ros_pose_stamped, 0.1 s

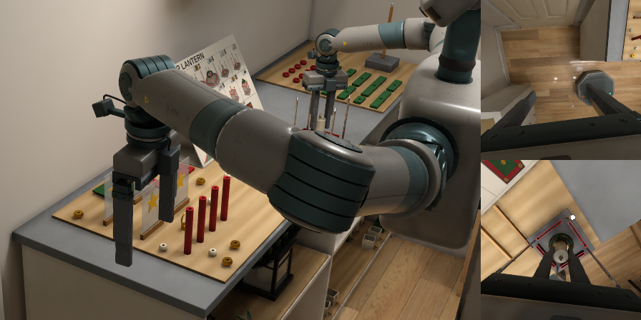R 459 -704 96, -2 3 -100, -77 -64 -1, 33. L 426 476 392, 0 0 -100, 0 -100 0, 128. Base. Camera -44 1377 1068, 30 -83 -47, -92 -38 8
right_pose: {position: {x: 0.4593, y: -0.7041, z: 0.0964}, orientation: {x: -0.906, y: 0.423, z: 0.016, w: 0.011}}
right_gripper: {position: 0.0327}
left_pose: {position: {x: 0.4264, y: 0.4756, z: 0.3917}, orientation: {x: 1.000, y: 0.000, z: -0.001, w: 0.000}}
left_gripper: {position: 0.1280}
base: {forward: 0.0000, left: 0.0000, turn_left: 0.000}

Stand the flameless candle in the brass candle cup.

right_pose: {position: {x: 0.4589, y: -0.7038, z: 0.0871}, orientation: {x: -0.906, y: 0.423, z: 0.013, w: 0.006}}
right_gripper: {position: 0.0298}
left_pose: {position: {x: 0.4263, y: 0.4756, z: 0.3917}, orientation: {x: 1.000, y: 0.000, z: 0.000, w: 0.000}}
